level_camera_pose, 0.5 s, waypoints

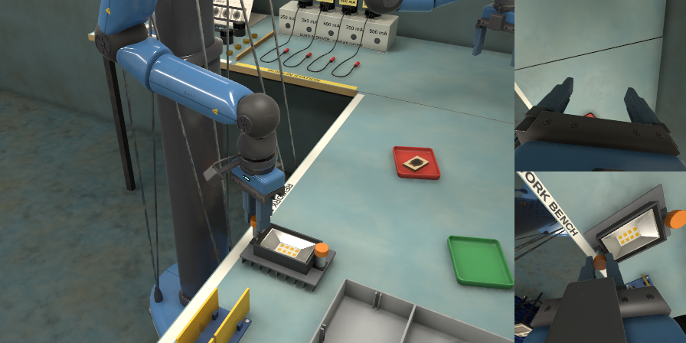R 0 631 752, 0 100 0, 65 0 -76, 23. L 620 508 1263, 5 100 0, 65 -4 -76, 94. Base. Camera 712, 0 57 82, 100 0 0
R500658438500600500565500424023 L655627566505600500565496424094 B500500500

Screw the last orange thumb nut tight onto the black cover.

R500660438500600500565500424000
